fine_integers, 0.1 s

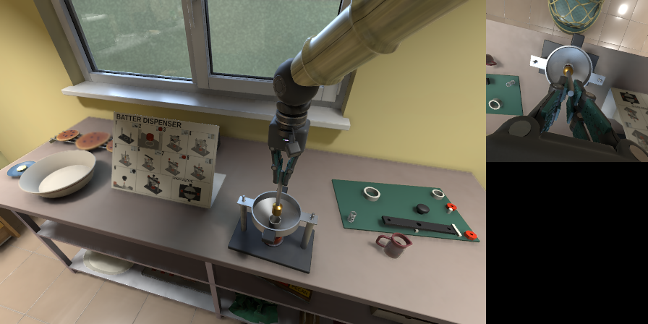R 571 80 277, 0 0 -100, 0 100 0, 11. Base. Camera 131 28 663, 73 26 -63, 34 -94 0
57080,7953,27662,39,-31408,-36,1082,0,0,0

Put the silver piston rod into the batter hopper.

57062,8029,27147,36,-31403,-37,20,2,0,-2
